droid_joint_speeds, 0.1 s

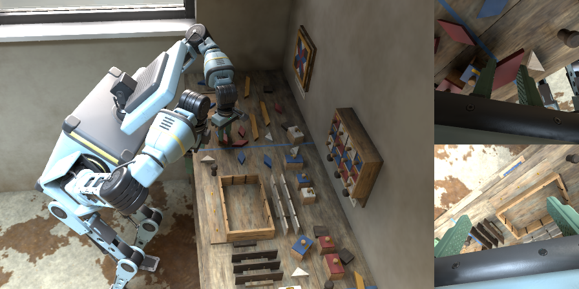R joints 159 27 -86 95 -53 107 -106, 419 -109 313, 0 0 -100, 0 100 0, 110. L joints -9 133 47 122 118 -73 30, 425 239 113, 0 0 -100, -48 -88 1, 30. Torso joints 351. Base. Camera 719 -977 1211, -19 71 -68, 96 27 2

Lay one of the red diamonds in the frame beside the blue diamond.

[0.00, 0.02, 0.00, 0.00, 0.00, 0.00, -0.01, 0.00, 0.35, -0.68, -0.12, 0.17, -0.09, -0.51, -0.70, 0.80, -0.001, 0.000, 0.000, 0.00]
